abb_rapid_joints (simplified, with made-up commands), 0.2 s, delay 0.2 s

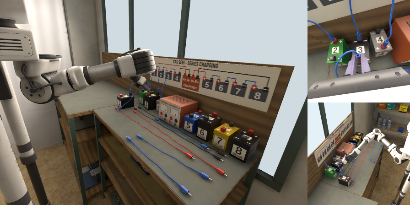R joints 34 105 -95 113 55 -73 87, 820 176 155, 72 1 -70, 2 -100 1, 13. Torso joints 658. Base. Camera 236 -636 410, 59 74 -33, 79 -61 4
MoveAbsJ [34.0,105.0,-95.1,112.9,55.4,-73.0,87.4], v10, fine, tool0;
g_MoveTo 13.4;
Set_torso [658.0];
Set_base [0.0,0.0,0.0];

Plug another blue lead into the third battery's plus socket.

MoveAbsJ [33.4,103.6,-96.4,112.2,54.2,-72.5,87.5], v50, fine, tool0;
g_MoveTo 0.0;
Set_base [0.1,0.1,0.0];
